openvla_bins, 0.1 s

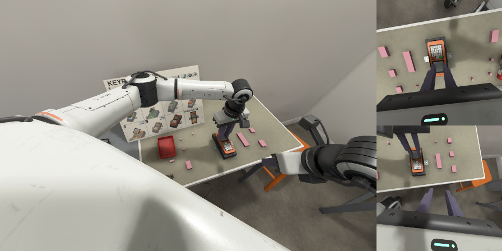R 291 124 432, 8 27 96, 100 -7 -6, 40. L 167 52 603, 0 62 78, -95 24 -18, 22. Base. Head 28 52. Camera 558, 0 -62 -79

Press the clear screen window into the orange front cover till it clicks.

128 128 128 128 128 128 80 128 129 129 128 128 128 44 128 128 128 128 128
